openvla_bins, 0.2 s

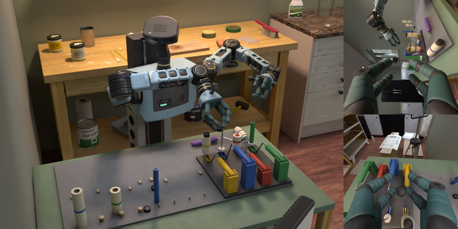R 179 33 1531, 34 85 -40, -91 20 -36, 29, tips 18 -22 131, 19 22 131, -19 19 134, -19 -17 133. L 391 -107 1865, -48 42 -77, 0 88 48, 34, tips 18 26 131, 19 -25 130, -19 -25 131, -19 25 131. Base. Camera 950, -1 -89 -46

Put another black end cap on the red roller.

146 99 137 128 133 129 65 128 128 128 128 128 128 128 128 128 128 128 128 128 128 128 128 128 128 80 128 128 128 128 128 128 128 128 128 128 128 128 128 128 128
